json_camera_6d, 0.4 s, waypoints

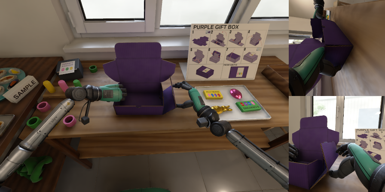R 142 -4 579, -67 -6 74, 11 -99 2, 70, tips 15 4 124, 21 89 125, 4 89 125, -12 89 122, -27 89 109. L -126 3 630, 7 -2 100, -100 1 7, 3, tips 15 -38 123, 22 -56 124, 5 -56 125, -12 -57 121, -28 -57 110. Base. Head -3 40. Camera 502, 1 -66 -75
{"right": {"position": [0.142, -0.004, 0.579], "rotation": [-0.733, -0.094, -0.673, 0.113, -0.993, 0.015], "gripper": 0.070, "thumb": [0.015, 0.004, 0.124], "index": [0.021, 0.089, 0.125], "middle": [0.004, 0.089, 0.125], "ring": [-0.012, 0.089, 0.122], "little": [-0.027, 0.089, 0.109]}, "left": {"position": [-0.126, 0.003, 0.630], "rotation": [0.011, 1.000, 0.018, -0.997, 0.010, 0.071], "gripper": 0.003, "thumb": [0.015, -0.038, 0.123], "index": [0.022, -0.056, 0.124], "middle": [0.005, -0.056, 0.125], "ring": [-0.012, -0.057, 0.121], "little": [-0.028, -0.057, 0.110]}, "base": [0.000, 0.000, 0.000], "head": [-0.060, 0.694]}

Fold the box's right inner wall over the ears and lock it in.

{"right": {"position": [0.124, -0.013, 0.577], "rotation": [-0.783, 0.060, -0.618, -0.016, -0.997, -0.077], "gripper": 0.070, "thumb": [0.015, 0.005, 0.124], "index": [0.021, 0.090, 0.125], "middle": [0.004, 0.089, 0.125], "ring": [-0.012, 0.090, 0.122], "little": [-0.027, 0.090, 0.109]}, "left": {"position": [-0.127, 0.011, 0.639], "rotation": [0.012, 1.000, 0.026, -0.998, 0.010, 0.068], "gripper": 0.000, "thumb": [0.020, -0.073, 0.104], "index": [0.020, -0.040, 0.117], "middle": [0.005, -0.045, 0.120], "ring": [-0.012, -0.053, 0.119], "little": [-0.027, -0.054, 0.109]}, "base": [0.000, 0.000, 0.000], "head": [-0.060, 0.694]}
